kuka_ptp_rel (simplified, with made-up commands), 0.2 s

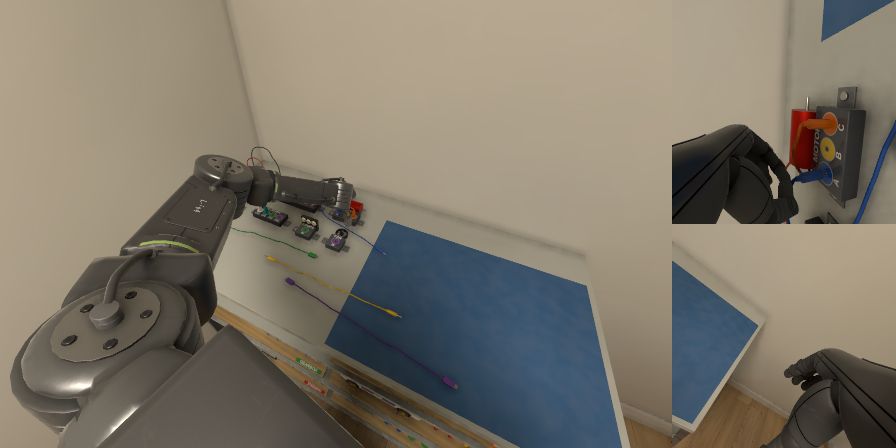R joints 118 113 -93 133 85 -79 20, 344 -419 310, 0 0 -100, 100 1 0, 81, tips 13 -10 103, 18 89 104, 3 90 105, -11 90 102, -24 88 86. L joints 75 50 -105 73 25 -47 41, 641 428 64, 11 63 -77, -98 18 0, 0, tips 14 -33 90, 16 -42 91, 5 -37 58, -8 -34 52, -18 -33 47. Torso joints 800. Base. Head 37 46. Camera 118 48 622, 56 42 -72, 60 -80 0

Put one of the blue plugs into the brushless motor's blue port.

R: PTP_REL {A1 -0.03, A2 -0.19, A3 -0.06, A4 -0.05, A5 -0.08, A6 0.03, A7 0.14}
L: PTP_REL {A1 -1.28, A2 -0.95, A3 0.15, A4 -1.94, A5 -0.74, A6 1.13, A7 0.72}
L: SET_thumb({thumb_x 1.5, thumb_y -4.8, thumb_z -2.5})
L: SET_index({index_x 1.8, index_y 4.3, index_z -2.3})
L: SET_ring({ring_x 0.0, ring_y -1.0, ring_z -0.5})
L: SET_little({little_x -0.1, little_y -1.0, little_z -1.2})
